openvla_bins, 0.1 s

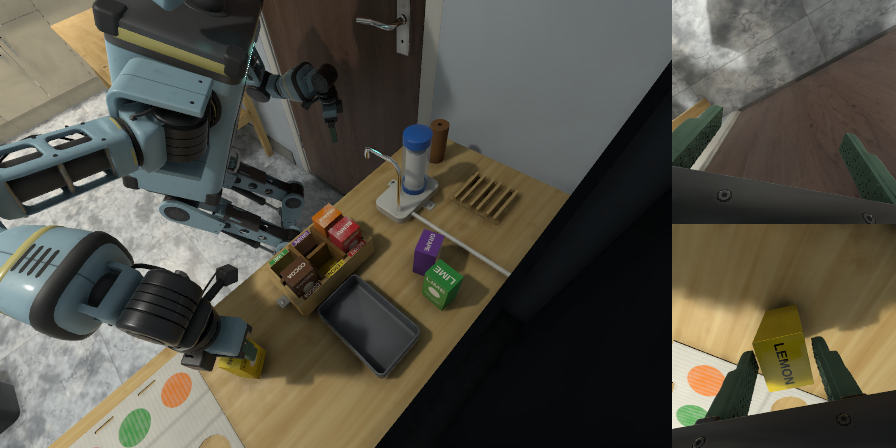R -173 217 534, 14 57 81, 98 3 -19, 51. L -7 -368 1213, 15 57 81, -3 -81 58, 110. Base. Camera 1399, -15 -57 -81

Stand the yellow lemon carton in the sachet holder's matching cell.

128 128 128 128 128 129 112 128 128 128 128 128 128 255 128 128 128
